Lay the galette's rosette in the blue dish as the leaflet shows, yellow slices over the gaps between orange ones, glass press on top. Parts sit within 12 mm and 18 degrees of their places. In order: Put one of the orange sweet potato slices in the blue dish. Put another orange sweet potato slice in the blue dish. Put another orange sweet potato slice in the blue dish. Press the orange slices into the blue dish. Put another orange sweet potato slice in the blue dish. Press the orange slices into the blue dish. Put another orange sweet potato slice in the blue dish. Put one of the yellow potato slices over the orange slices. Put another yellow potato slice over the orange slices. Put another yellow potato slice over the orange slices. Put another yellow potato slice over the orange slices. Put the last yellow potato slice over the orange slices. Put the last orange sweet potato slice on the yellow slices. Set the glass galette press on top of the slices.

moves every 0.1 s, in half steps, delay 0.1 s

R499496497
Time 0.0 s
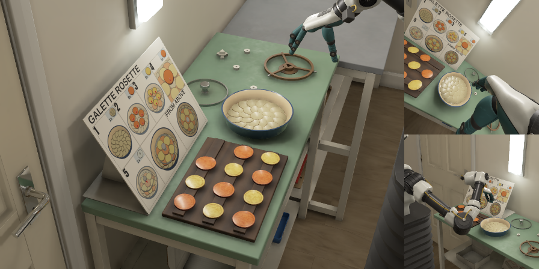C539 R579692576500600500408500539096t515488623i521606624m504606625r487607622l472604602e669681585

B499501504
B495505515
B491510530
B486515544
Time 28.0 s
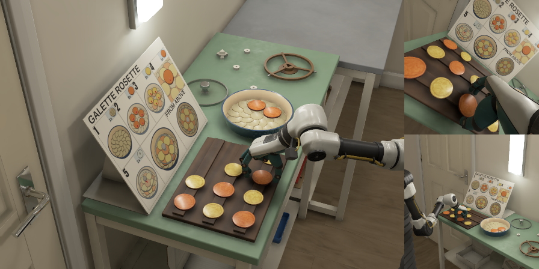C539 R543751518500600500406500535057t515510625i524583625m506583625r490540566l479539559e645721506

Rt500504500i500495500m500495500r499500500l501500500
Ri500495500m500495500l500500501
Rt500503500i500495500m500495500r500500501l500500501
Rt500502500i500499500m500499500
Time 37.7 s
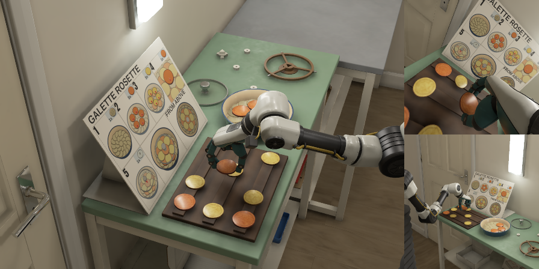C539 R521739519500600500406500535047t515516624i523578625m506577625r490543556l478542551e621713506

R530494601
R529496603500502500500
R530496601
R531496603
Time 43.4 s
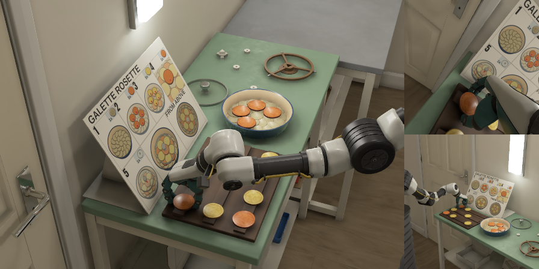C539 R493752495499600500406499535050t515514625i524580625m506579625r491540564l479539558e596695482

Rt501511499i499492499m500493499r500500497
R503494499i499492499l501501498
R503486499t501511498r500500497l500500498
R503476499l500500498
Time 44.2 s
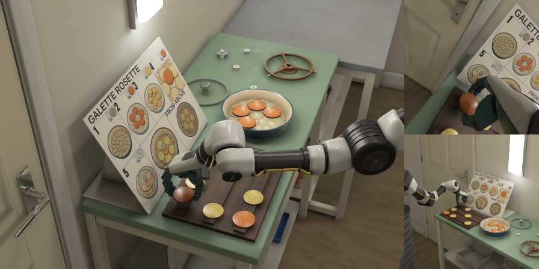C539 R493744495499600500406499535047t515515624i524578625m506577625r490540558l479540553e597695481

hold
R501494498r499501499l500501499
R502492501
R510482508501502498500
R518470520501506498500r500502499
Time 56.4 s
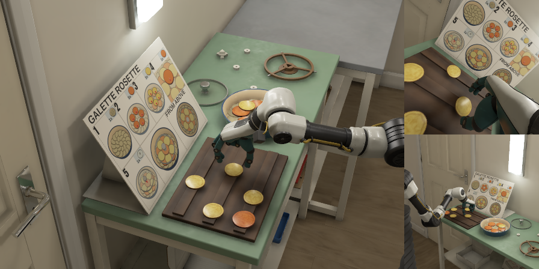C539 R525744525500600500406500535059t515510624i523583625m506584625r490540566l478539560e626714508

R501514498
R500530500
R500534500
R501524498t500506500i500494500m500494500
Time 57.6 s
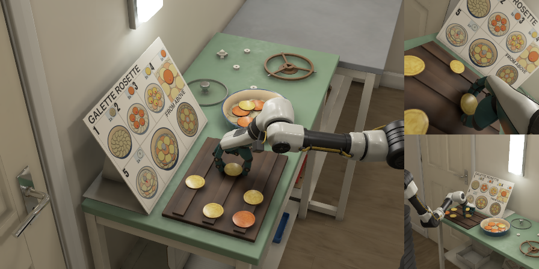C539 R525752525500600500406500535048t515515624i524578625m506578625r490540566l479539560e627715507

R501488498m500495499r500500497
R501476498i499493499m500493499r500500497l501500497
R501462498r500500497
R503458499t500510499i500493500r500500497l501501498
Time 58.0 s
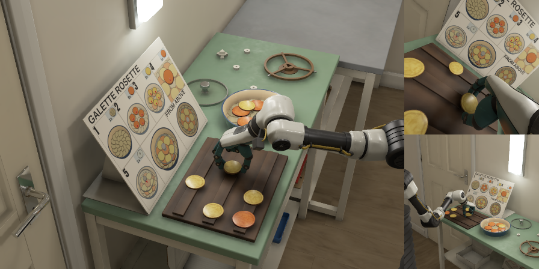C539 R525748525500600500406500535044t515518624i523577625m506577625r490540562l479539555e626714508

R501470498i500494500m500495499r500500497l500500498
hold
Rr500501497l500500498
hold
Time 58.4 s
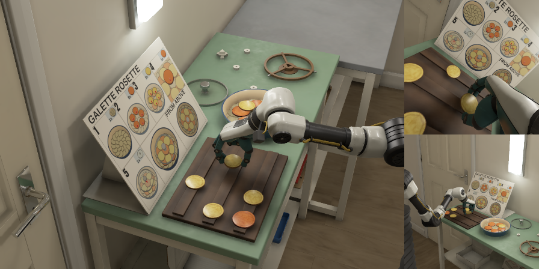C539 R525744525500600500406500535044t515518624i524576625m506576625r491540559l479539553e626714508

R503494499
R507480509500504500500r499501499l500501499
R513468527500508500500
R523472550500514500500
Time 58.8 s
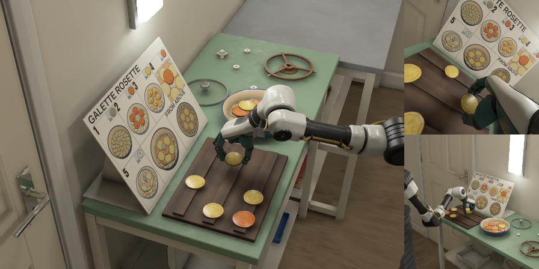C539 R526741528500600500407500537044t515518624i524576625m506576625r490541557l479540552e626713511

R531480571500520500500r500501499l500501499
R536488586500522500500
R539492596500524500500
R542496599500526500500
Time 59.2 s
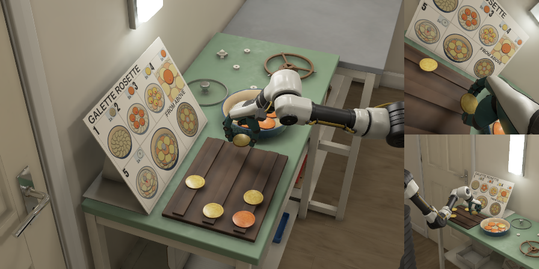C539 R533739546500600500414500552043t515518624i524576625m506576625r490542556l478541551e632709526

R542496599500528500500
R541494596502526501500
R542494599502526501500
R542496599500526500500
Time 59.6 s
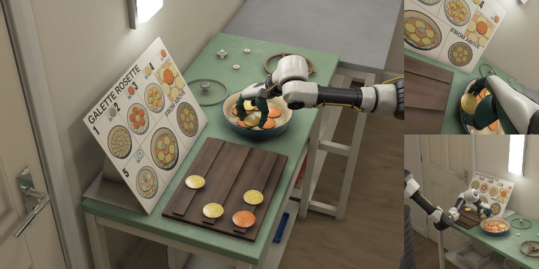C539 R540739566500600500425500566043t515518624i524576625m506576625r490542556l478541551e638703538

R540496598500526500500
R541500596502526501500
R538508591503526499500
R530522570501520498500
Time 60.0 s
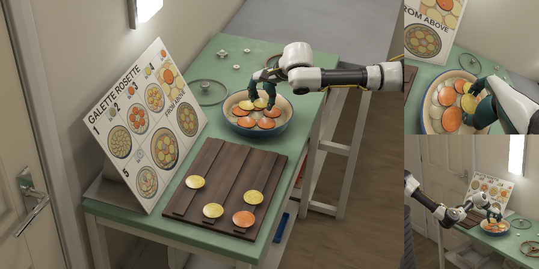C539 R550740590500600500441500581043t515518624i524576625m506576625r490542556l478541551e644691552

R520534547500514500500
R511534522
R505526504t501508499i499496500m500497500r500501500
R501514498t500503500i500499500m500499500
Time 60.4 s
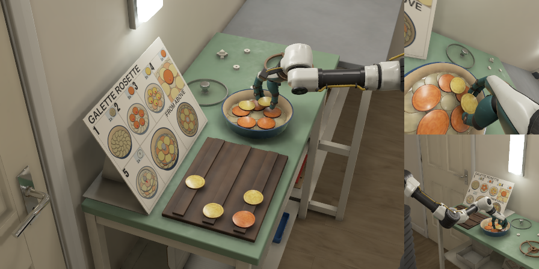C539 R552747597500600499446500584044t515518624i524576626m506577625r490542556l478541551e644693551

Rt500499500i500501500m500501500r500499500
R501498498t500497500i500503500m500503500r500499500
Rt500496500i500504500m500504500
hold
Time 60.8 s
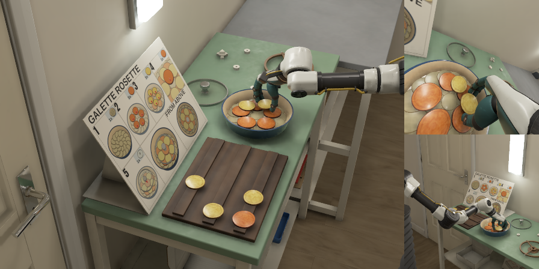C539 R552748597500600500446500584050t515515624i524579626m506580625r490542556l478541551e643694550

Rm500501500r500499502l500499501
Rr500499503l500498505
Rr500499507l500499504
hold
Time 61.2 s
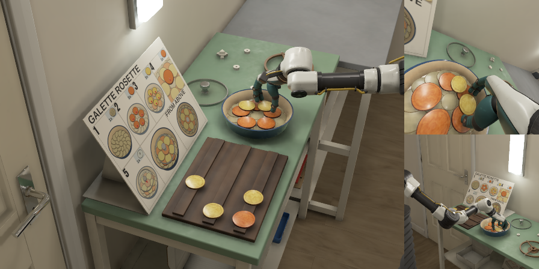C539 R552748597500600500446500584053t515513624i524581626m506581625r490540560l478540554e643694550

R499496497r500500504l501500502
Rr500500502
Rr500500502l500500502
Rr500500502l500500502
hold
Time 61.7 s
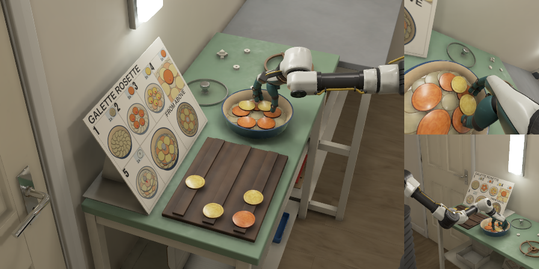C539 R552748597500600500446500584053t515513624i524581626m506581625r490540565l478540557e643694550

R502484496l500500502
R498466495
R489454480500496500500
R476456458500490500500
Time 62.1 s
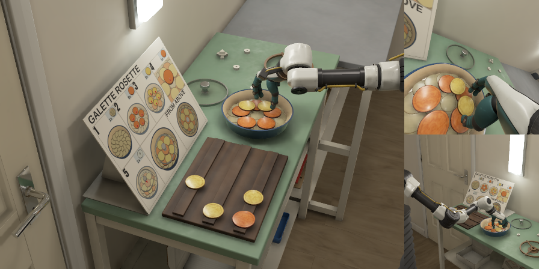C539 R551744596500600500446500584053t515513624i524581626m506581625r490540566l478540559e643692551

R461466437500486500500t500497500i500503500m500503500
R449482419500484500500
R444492410500480500500
R444496410500480500500
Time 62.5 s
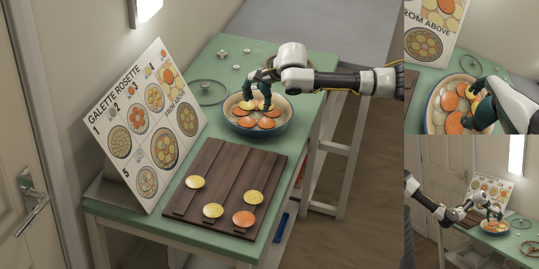C539 R541739579500600500435500576058t515510624i524584626m507584625r490540566l478540559e637698544

R446498411500480500500
R444498410500480500500
R445498413500482500500
R444498410500482500500
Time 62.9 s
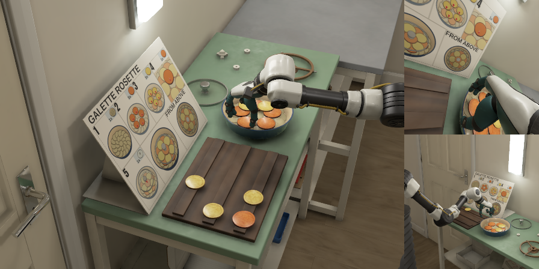C539 R529739560500600500425500566059t515510624i524584626m507584625r490540566l478540559e626705528

R446498409500480500500
R446496411500480500500
R446496411500480500500
R446496411499480502500
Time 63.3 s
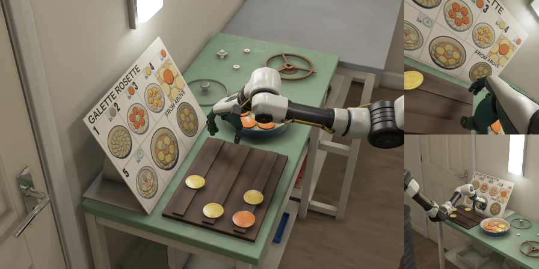C539 R517739541501600500416500554059t515510624i524584626m507584625r490540566l478540559e615707513

R447496412499480502500
R447496412500482500500
R448500416500482500500
R455506425499484502500
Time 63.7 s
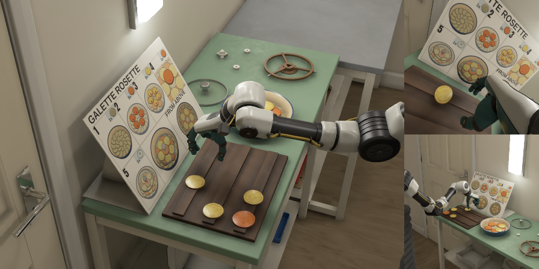C539 R505739522501600500409501542059t515510624i524584626m507584625r490540566l478540559e605703499

R467514443501488503500
R479522461502492501500
R489520478500494500500
hold
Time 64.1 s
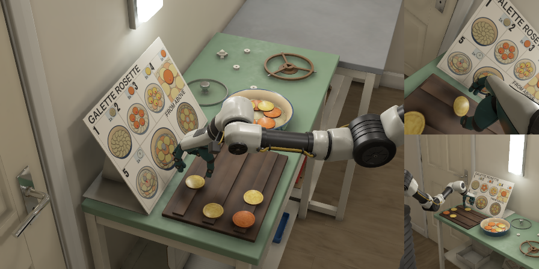C539 R499744513501600500406500535059t515510624i524584626m507584625r490540566l478540559e601700493

hold
hold
hold
hold
R503516499
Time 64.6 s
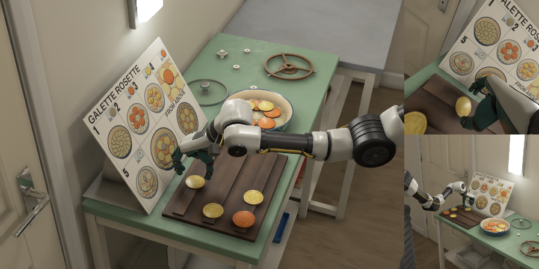C539 R499744513500600500406500535059t515510624i524584626m507584625r490540566l478540559e601700493

R503532499
R503532499
R503522499t500506500i500494500m500494500
R503512499t500502500i500499500m500499500l501499500
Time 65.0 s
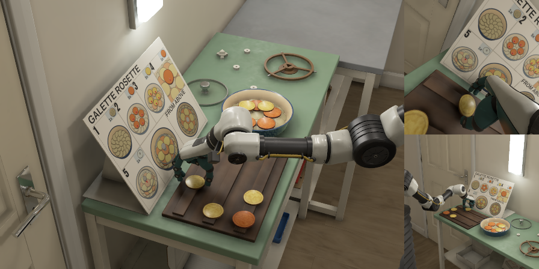C539 R499751513500600500406500535056t515511624i524582626m506582625r490540566l478540559e601700493

R503504499t501507500i500498500m500497500r500500499l501500499
Rt500504500i500495500m500495500r500500501l501500500
Rt500504500i500495500m500495500r500500501
Rt500499500i500495500m500495500
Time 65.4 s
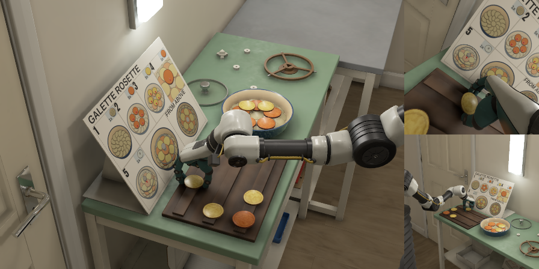C539 R499752513500600500406500535048t515515625i524578626m506578625r490540566l479539559e601700493

Rt500504500i499499500m500500499r500500499
Rt501510499i499498499m500499499r500500497l500500498
Rt501514498i499497499m500497499
R503486497i500495499r500500497l500500497
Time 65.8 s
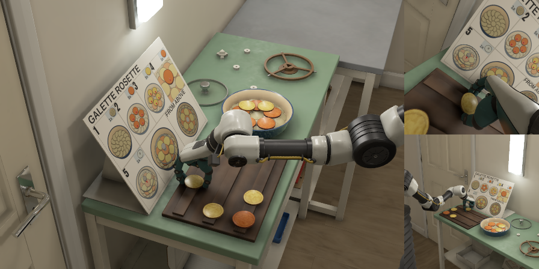C539 R499752513500600500406500535045t515518624i523578625m507578625r490540564l479539558e601700493

R503476497i500493499m500493499r500500497
R501464498i500492499l501501498
R503458499r500500497l501501498
R503468499t500511498i499494499l500501498
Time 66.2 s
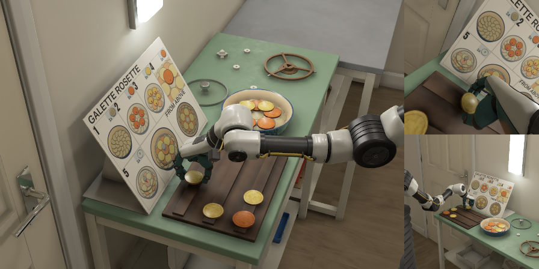C539 R499745513500600500406500535043t515518624i524577625m507576625r491540561l479540555e602701493

Rr500500497l500500498
hold
Rr499501498l500500498
R503494499
R509482506499498502500
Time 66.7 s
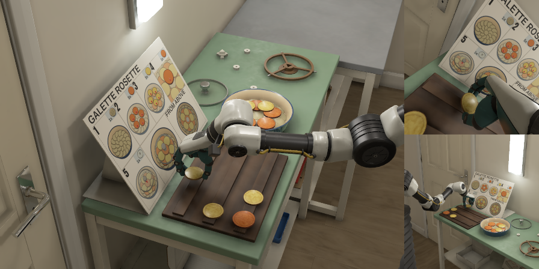C539 R499744513500600500406500535043t515518624i524577625m507576625r490541558l479540552e602701493

R517470516499494502500i500495500r500501499l500501499
R532470537500488500500
R548476556500484500500
R560486570500480500500r500501499
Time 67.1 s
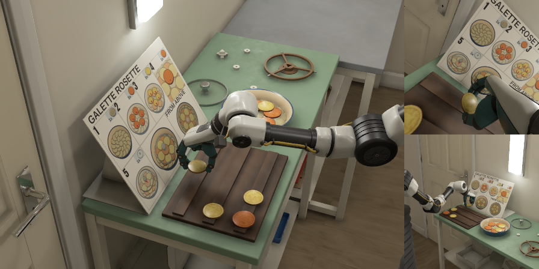C539 R504740519500600500404500529043t515518624i524577625m507576625r490542557l478541551e607704501

R566492577500478500500
R569496580500478500500
R569496580498478499500
R568494577498478499500
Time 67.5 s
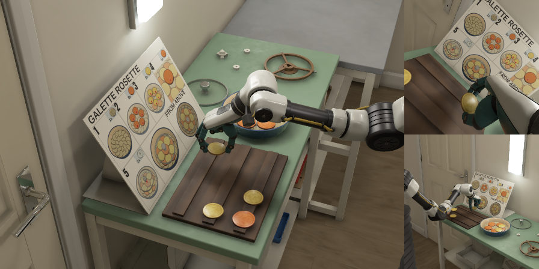C539 R518739536499600500401499513043t515518624i524577625m507576625r490542556l478542551e621706523

R565494574500478500500
R563496573500478500500
R561496572500480500500
R556496568498482499500
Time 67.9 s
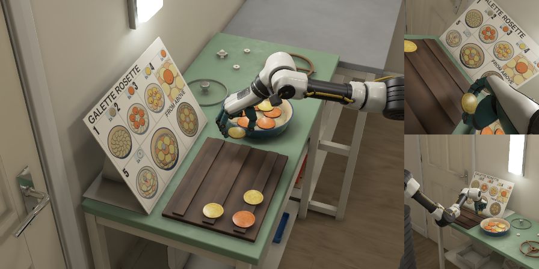C539 R531739553499600500400499497043t515518624i524577625m507576625r490542556l478542551e636697544

R555496566498482499500t502511499r500501500
R553496561500482500500
R550496557500484500500
R547496554500484500500
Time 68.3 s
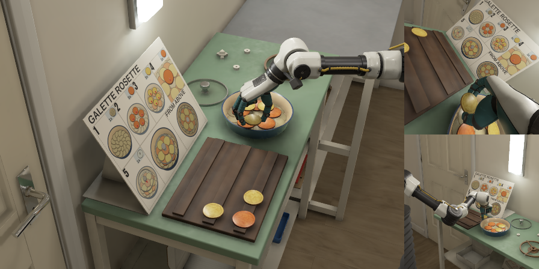C539 R541739565500600500401500485043t516518624i524577625m507576625r490543556l478542551e644686556

R544498550498486499500
R542506550498486499500
R540512544500486500500
R531522534500490500500
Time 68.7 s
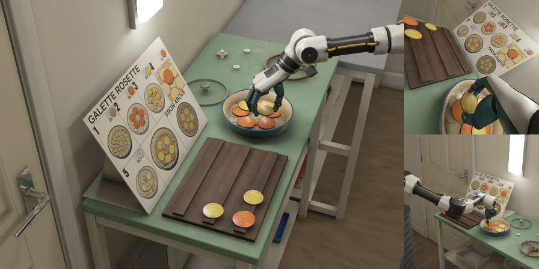C539 R552740579500600499404499472043t516518625i524577625m507576625r490543556l478542551e649669565

R520528519500494500500
R510530506
R504524500t500508498i499496499m500496499
R502512496t500503500i500499500m500499500
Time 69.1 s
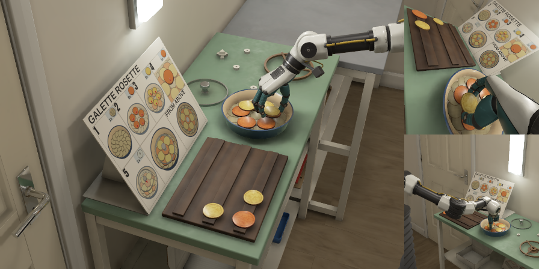C539 R555747583499600499405499469043t516518625i524577625m507576625r490543556l478542551e648674563

R502504496t500499500i500501500m500501500
Rt500497500i500503500m500503500
Rt500496500i500504500m500504500
hold
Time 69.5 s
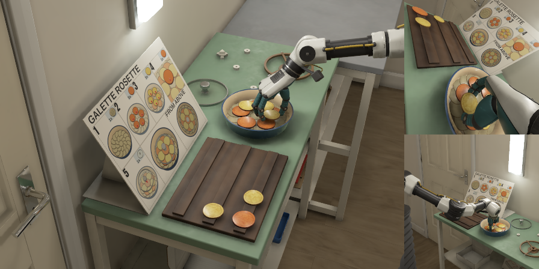C539 R555748583499600499405499469048t516516624i524579625m507579625r490543556l478542551e648675563

Ri500501500m500501500r500499502l500499501
Rr500497504l500499503
Rr500498506l501497504
R501492498r500500504l501499505
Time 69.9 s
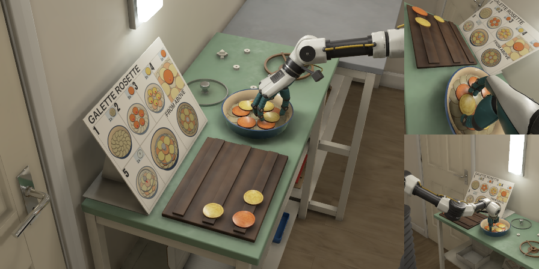C539 R555748583499600499405499469053t516513625i524581625m507581625r490541559l478540553e648675563

R500474496t499500500r500500503
R493458491501500498500r500500502l500500503
R478454474501502498500r500500502
R462460454500506500500t500497500i500503500m500504500r500500502l500500502
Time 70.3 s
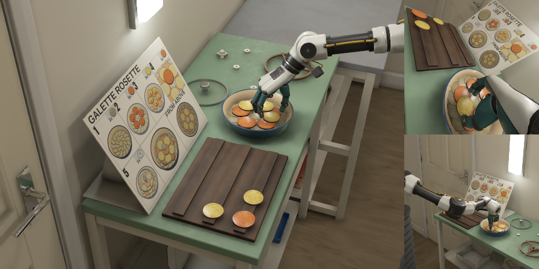C539 R554743582500600500405500469053t515513625i524581625m507580625r490541563l479539558e648671565

R454476438500508500500r500500502
R450488426500508500500t500497500
R453494414500508500500
R458496403502510501500
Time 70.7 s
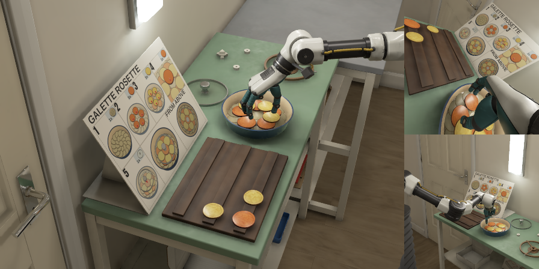C539 R546739571500600500404500473058t515510625i524584625m507584625r490541565l479539559e646679561

R466498398502510501500
R473498392500510500500
R480496390500510500500
R484496390502510501500
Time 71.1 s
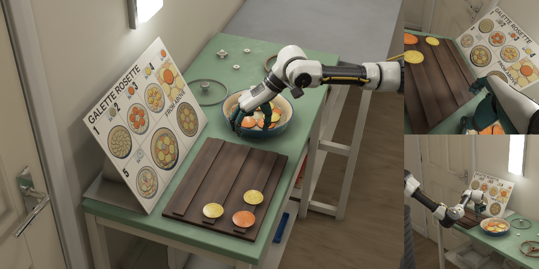C539 R537739546500600500402500482059t515510625i524584625m507584625r490541566l479539559e640699544

R491498389502510501500
R496498388500510500500
R498498389500510500500
R501498390500510500500
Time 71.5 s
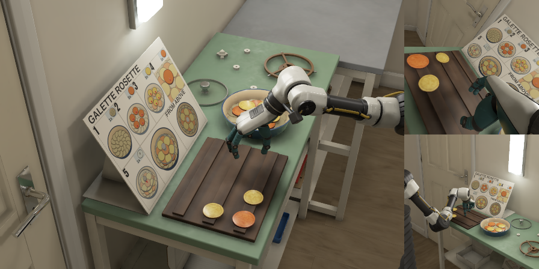C539 R536738522500600500401500490059t515510625i524584625m507584625r490541566l479539559e636713521

R504504400500508500500
R506510416500506500500
R507520440501506498500
R504526463
